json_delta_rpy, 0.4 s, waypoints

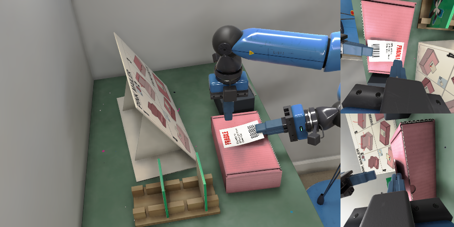R 486 -11 87, 95 -20 -25, -25 1 -97, 0. L 578 -16 156, 0 0 -100, 100 -9 0, 0. Base. Camera 750 745 815, -1 -77 -64, -99 10 -10

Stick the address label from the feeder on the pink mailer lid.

{"right": {"position": {"x": 0.6, "y": 0.4, "z": -0.3}}, "left": {"position": {"x": -0.5, "y": 1.2, "z": -23.0}}}
